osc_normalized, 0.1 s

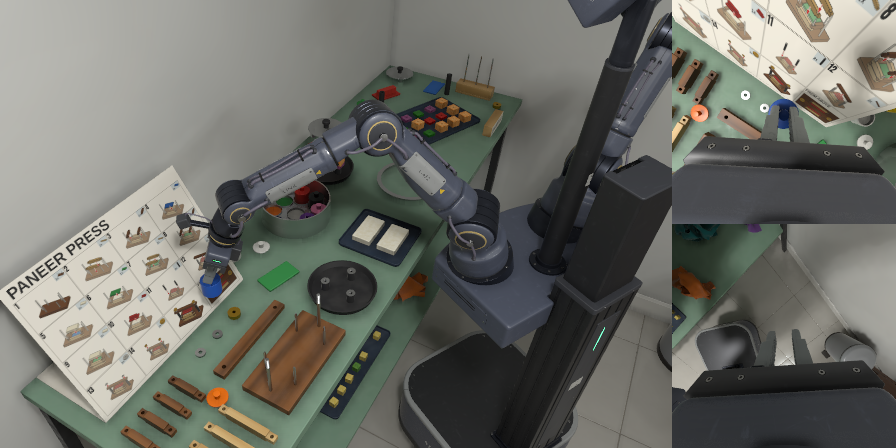R 245 -538 98, 21 -2 -98, -13 -99 0, 22. L 286 758 155, 19 31 -93, 85 -52 0, 14. Base. Camera -591 977 1067, 64 -40 -66, -52 -85 1

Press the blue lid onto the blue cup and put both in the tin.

[0.000, 0.000, 0.000, 0.000, 0.000, 0.000, 0.60, 0.095, -0.108, 0.043, 0.000, 0.000, 0.000, 1.00, 0.000, 0.000, 0.000]
